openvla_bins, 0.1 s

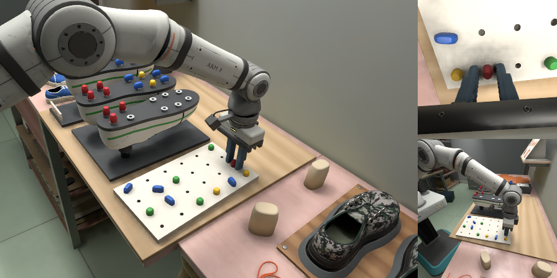R 65 57 812, -9 81 58, -64 -50 59, 24. Camera 558, 9 -80 -59

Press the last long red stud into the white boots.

128 128 129 128 128 128 55
